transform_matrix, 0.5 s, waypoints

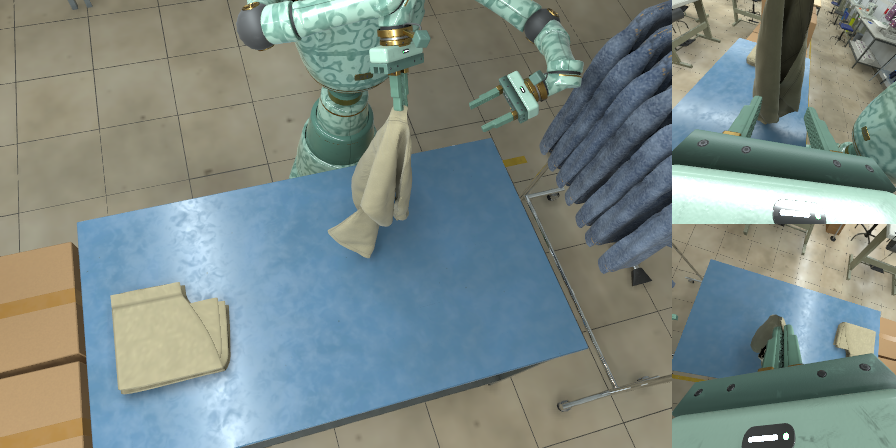R 534 -78 630, 65 0 -76, 36 -88 31, 3. L 510 162 486, 6 -91 -41, -100 -6 0, 60. Base. Camera 1141 -436 1497, -39 16 -91, 27 96 6
right matrix: 0.669 0.361 0.650 0.534 0.476 -0.879 -0.001 -0.078 0.571 0.310 -0.760 0.630; gripper: 0.003
left matrix: 0.023 -0.998 0.058 0.510 -0.409 -0.062 -0.910 0.162 0.912 -0.003 -0.410 0.486; gripper: 0.060
base: 0.000 0.000 0.000

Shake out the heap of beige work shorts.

right matrix: 0.729 0.200 0.654 0.533 0.267 -0.964 -0.003 -0.077 0.630 0.177 -0.756 0.632
left matrix: 0.022 -0.998 0.058 0.510 -0.409 -0.062 -0.910 0.162 0.912 -0.004 -0.410 0.486
